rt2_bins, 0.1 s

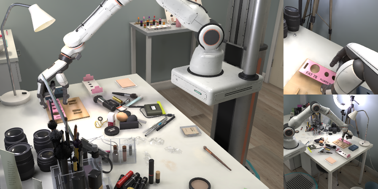R 729 -235 788, 2 21 -98, 100 -9 0, 44, tips 21 22 177, 21 111 178, 9 62 105, -14 57 94, -30 55 84. Base. Camera 983 1023 1423, -44 -78 -44, -87 49 0

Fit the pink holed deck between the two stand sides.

0 128 128 124 128 128 128 173 128 128 128 128 128 128 128 128 128 128 128 128 128 128 128 128 128 128
